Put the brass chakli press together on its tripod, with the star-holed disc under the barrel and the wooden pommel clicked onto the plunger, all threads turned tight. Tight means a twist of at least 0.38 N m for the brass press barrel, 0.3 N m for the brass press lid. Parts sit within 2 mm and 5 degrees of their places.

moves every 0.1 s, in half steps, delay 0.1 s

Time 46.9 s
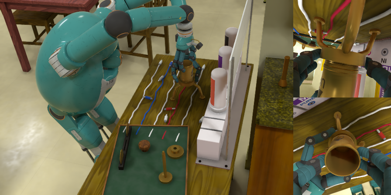C538 R526722583499600500442499419051t500465645i512534647m488532647e467648540 L526739583493544410599514499071t500543647i512460649m488449647e515677700

R501500498500396498500t500494500i500506499m500508499
R501498498500394498500i500506499m500508499
R501500498500396500500i500504500m500505500e508524482
R500500498500396500500i500501500
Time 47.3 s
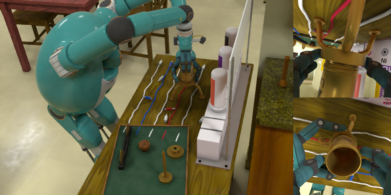C538 R526722583500600500514500401063t500460645i512540646m488540646e468653536 L525739583493544410599514499071t500542647i512460649m488449647e515677700

R500498500500394500500
R501498498500394500500m500499500e507520488
R501500498500396500500
R500500500500396500500
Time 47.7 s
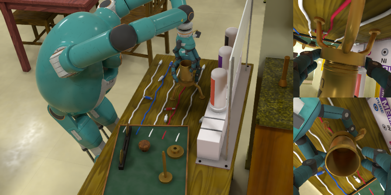C538 R526722583500600500585500447064t500459645i512541646m488540647e470658533 L525739583493544410599514499071t500542647i512460649m488449647e515677700

R500502500500394500500e506518492
R500500500500394498500
R500498502500394498500
R500500500500394500500e507518494
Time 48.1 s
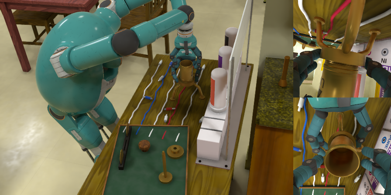C538 R526722583500600500599500514064t500459645i512541646m488540646e472662531 L525739583493544410599514499071t500542647i512460649m488449647e515677700

R500502500498394500500
R500500500498396500500
R498502500500396500500e507518496
R500500500500396500500
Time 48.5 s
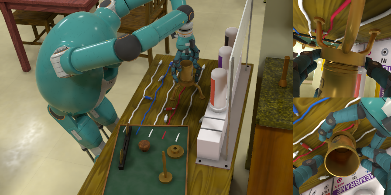C538 R526722583500600500560500580064t500459645i512541646m488540646e473666530 L526739583493544410599514499071t500542647i512460649m488449647e515677700

R500500500500394500500
R500500500500394500500e503512497
R500500500500396498500
R498498500500394498500
